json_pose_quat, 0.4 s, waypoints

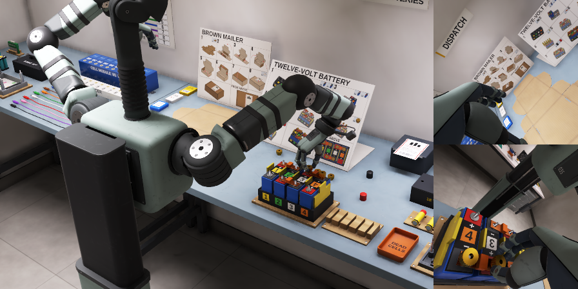R 495 -246 127, 0 0 -100, -84 54 0, 13, tips 12 27 104, 21 51 105, 4 53 105, -8 36 47. L 435 359 400, 0 0 -100, -100 0 0, 81, tips 13 10 103, 18 -89 104, 3 -89 105, -11 -90 102. Base. Camera -822 -1018 1087, 66 57 -50, 63 -78 -6
{"right": {"position": [0.495, -0.246, 0.127], "rotation": [0.001, -0.478, 0.878, 0.001], "gripper": 0.013, "thumb": [0.012, 0.027, 0.104], "index": [0.021, 0.051, 0.105], "middle": [0.004, 0.053, 0.105], "ring": [-0.008, 0.036, 0.047]}, "left": {"position": [0.435, 0.359, 0.400], "rotation": [0.001, 0.707, -0.707, 0.000], "gripper": 0.081, "thumb": [0.013, 0.010, 0.103], "index": [0.018, -0.089, 0.104], "middle": [0.003, -0.089, 0.105], "ring": [-0.011, -0.090, 0.102]}, "base": [0.000, 0.000, 0.000]}

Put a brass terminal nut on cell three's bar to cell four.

{"right": {"position": [0.495, -0.247, 0.127], "rotation": [-0.001, -0.030, 1.000, 0.002], "gripper": 0.001, "thumb": [0.015, 0.037, 0.101], "index": [0.019, 0.046, 0.103], "middle": [0.005, 0.048, 0.103], "ring": [-0.008, 0.035, 0.048]}, "left": {"position": [0.434, 0.360, 0.400], "rotation": [0.000, 0.707, -0.707, 0.000]}}
